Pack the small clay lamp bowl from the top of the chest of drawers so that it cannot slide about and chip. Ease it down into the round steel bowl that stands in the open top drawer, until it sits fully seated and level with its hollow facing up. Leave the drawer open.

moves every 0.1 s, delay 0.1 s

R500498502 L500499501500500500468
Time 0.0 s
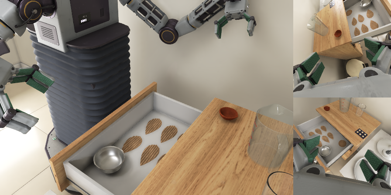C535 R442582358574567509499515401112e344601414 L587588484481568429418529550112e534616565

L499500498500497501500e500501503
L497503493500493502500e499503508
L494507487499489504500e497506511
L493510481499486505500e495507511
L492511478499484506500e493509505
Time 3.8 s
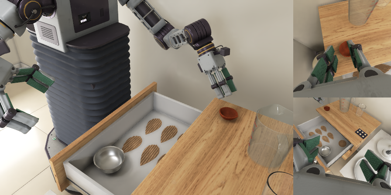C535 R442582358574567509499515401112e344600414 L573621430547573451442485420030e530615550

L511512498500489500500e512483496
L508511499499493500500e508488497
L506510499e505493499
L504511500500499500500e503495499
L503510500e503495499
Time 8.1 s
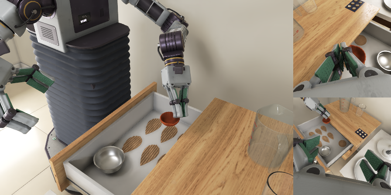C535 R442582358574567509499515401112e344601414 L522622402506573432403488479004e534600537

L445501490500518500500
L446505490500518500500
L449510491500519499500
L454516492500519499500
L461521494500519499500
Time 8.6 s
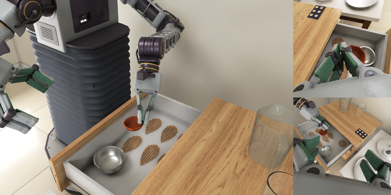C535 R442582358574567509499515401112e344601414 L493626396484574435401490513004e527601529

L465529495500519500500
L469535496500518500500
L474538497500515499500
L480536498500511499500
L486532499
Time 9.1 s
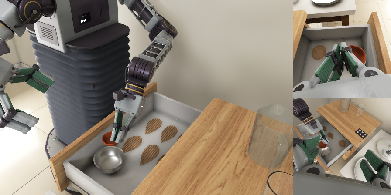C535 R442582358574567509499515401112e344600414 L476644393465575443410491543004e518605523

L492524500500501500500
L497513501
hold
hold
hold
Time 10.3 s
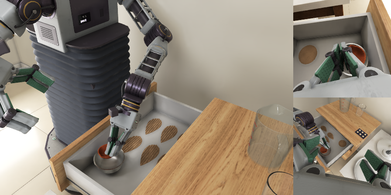C535 R442582358574567509499515401112e344601414 L473656392464575444411491546004e515608523

L500504502
L500504502
L500504502
L499504502
L499504502
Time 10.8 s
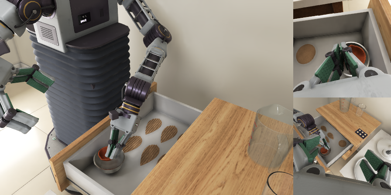C535 R442582358574567509499515401112e344601414 L473659393464575444411491546004e514609523

L500504501
L500504501
L500504501
L500503501
L500503501
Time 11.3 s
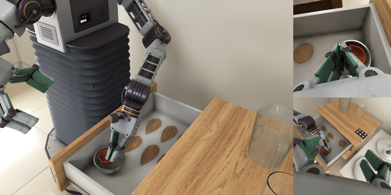C535 R442582358574567509499515401112e344601414 L473662393464575444411491546004e513610523

L499503502
L499504502
L500504501
L500503501
L500502502
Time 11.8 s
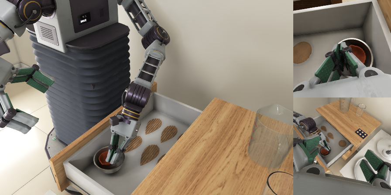C535 R442582358574567509499515401112e344601414 L473665392464575444411491546004e512611523

L499502502
L500502501
L500501501
L500501501
L500502501
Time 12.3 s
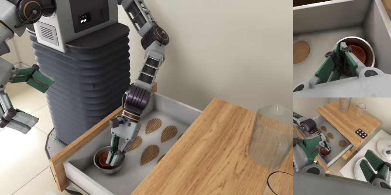C535 R442582358574567509499515401112e344600414 L473667393464575444412491546004e512611523

L500498501
hold
hold
hold
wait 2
L499498502500500500510
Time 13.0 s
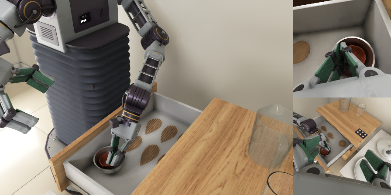C535 R442582358574567509499515401112e344600414 L473667392464575444411491546004e512611523

L499498502500500500509
hold
L500498501
L500495501
L500485501
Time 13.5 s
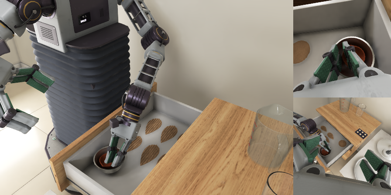C535 R442582358574567509499515401112e344601414 L473666393464575445411491546015e512611523

L500476502
L499472502
L499470502
L501465502
L503460504500500500540
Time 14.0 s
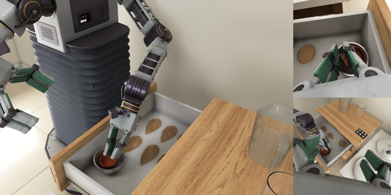C535 R442582358574567510499515401112e344601414 L473654393464575444411491546015e517607523

L504454509500500500540
L505454513500500500540
L506462513500500500540
L504472509500501501535
L502485505
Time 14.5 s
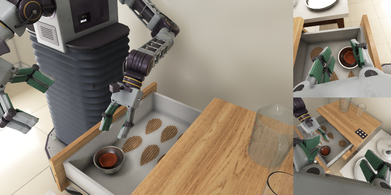C535 R442582358574567510499515401112e344601414 L476632398464575444411492545073e525600526

L500495502500500500500
L500499501
hold
hold
hold
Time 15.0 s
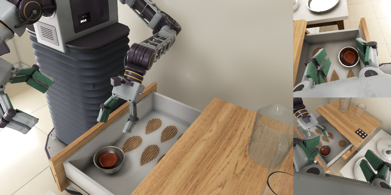C535 R442582358574567510499515401112e344601414 L476630398464575444411491546080e525600526

hold
hold
hold
hold
hold
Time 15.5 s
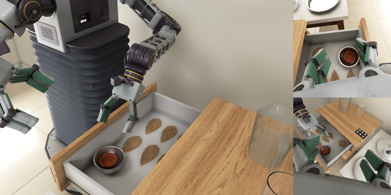C535 R442582358574567509499515401112e344601414 L476630398464575444411491546080e525600526

done
